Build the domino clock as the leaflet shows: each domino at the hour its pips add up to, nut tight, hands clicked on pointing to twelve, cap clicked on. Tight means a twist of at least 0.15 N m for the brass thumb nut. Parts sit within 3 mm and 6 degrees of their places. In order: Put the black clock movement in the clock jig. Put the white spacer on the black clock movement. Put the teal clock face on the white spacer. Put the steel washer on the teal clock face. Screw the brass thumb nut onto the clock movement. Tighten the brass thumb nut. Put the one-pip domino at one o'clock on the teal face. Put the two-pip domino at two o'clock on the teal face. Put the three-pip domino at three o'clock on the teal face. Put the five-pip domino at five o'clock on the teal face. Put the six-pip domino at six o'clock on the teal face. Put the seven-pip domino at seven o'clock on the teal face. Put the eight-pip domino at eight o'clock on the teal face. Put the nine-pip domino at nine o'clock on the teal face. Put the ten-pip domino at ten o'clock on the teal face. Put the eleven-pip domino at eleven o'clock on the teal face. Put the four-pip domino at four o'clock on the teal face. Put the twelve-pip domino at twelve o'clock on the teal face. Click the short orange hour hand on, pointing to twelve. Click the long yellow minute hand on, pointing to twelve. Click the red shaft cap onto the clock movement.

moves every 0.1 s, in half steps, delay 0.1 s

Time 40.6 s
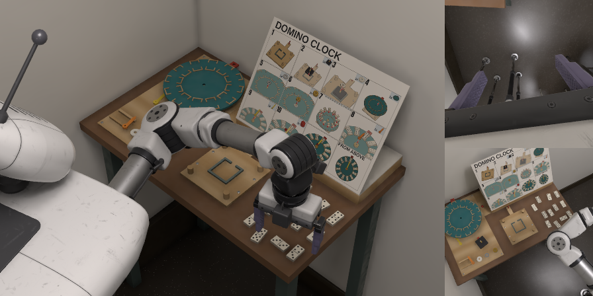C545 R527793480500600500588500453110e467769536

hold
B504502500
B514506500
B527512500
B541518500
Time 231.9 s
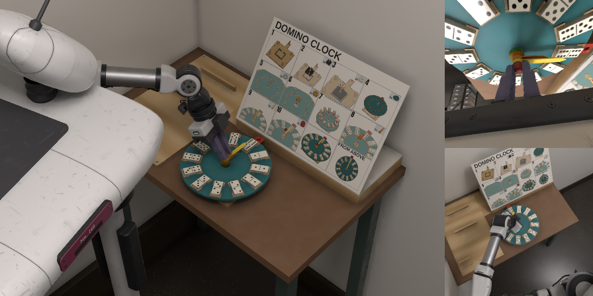C545 R496842586539590479549499587013e386777586

hold
hold
hold
hold
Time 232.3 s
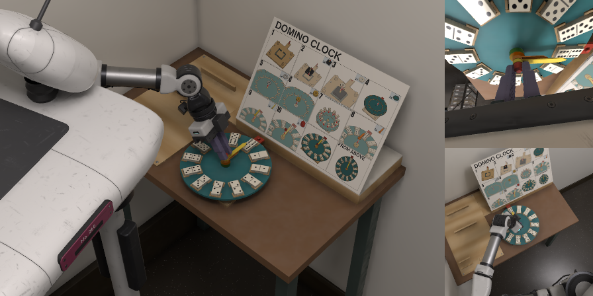C545 R496842586539590479549500587013e386777586

hold
R500500500
hold
hold
hold
hold
R500500500500500500511
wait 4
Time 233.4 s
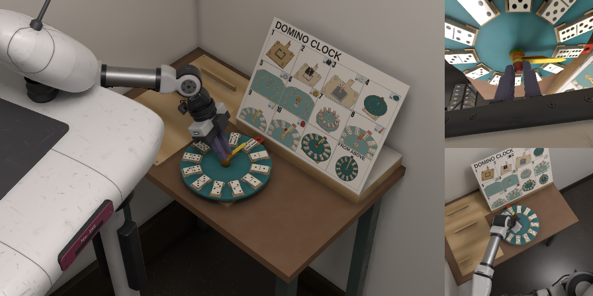C545 R496842586539590479549499587022e386777586

hold
R500492500
R500474500499500502500
R496450499501500503500
R487428494504500508500
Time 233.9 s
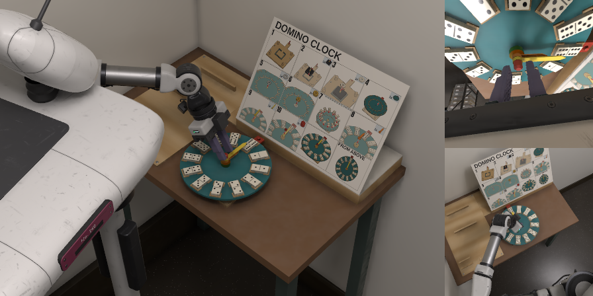C545 R496840586539590479549500587024e386776586

R468424481508500515540
R439442466515500526540
R416466454522500536540
R407478449525500541540e491416468
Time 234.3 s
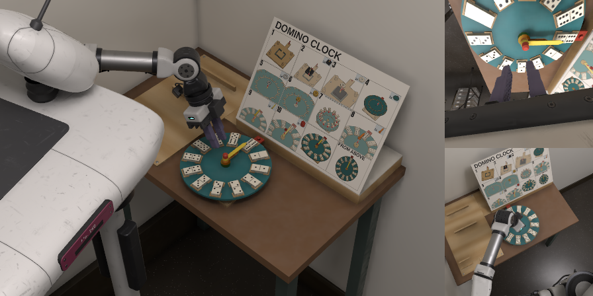C545 R490826583529594484549500587024e384763583

R414482454521500538540e493460481
R432486464516500530540e494496494
R455490477510500520540e497508501
R480496489505500510540e503506503
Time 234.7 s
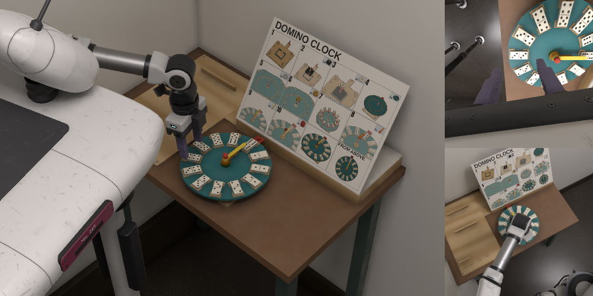C545 R474822573505600498549500587062e382752578

R495500496501500504540e503502503
R500502500499500502529e503502503
hold
hold
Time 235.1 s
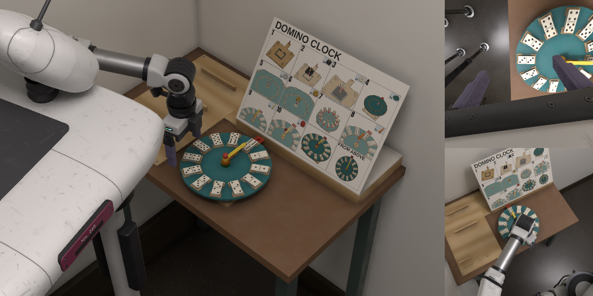C545 R471822572500600500549500587109e382753579

hold
hold
hold
hold
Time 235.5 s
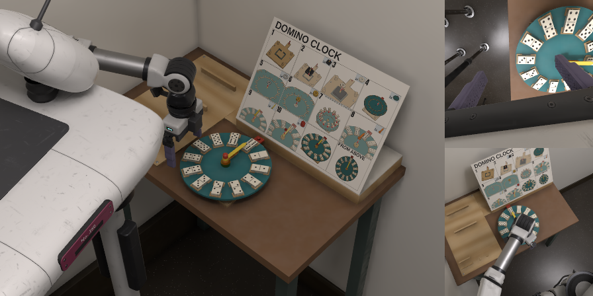C545 R471822572500600500549500587110e382753579

hold
hold
hold
hold
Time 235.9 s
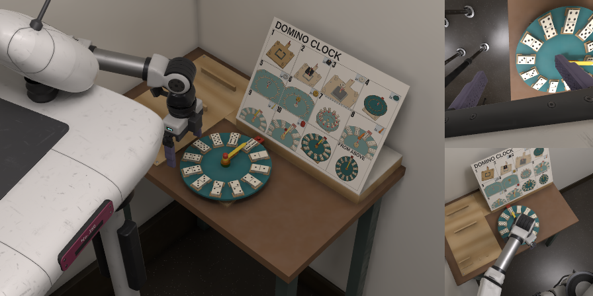C545 R471822572500600500549500587110e382753579

done
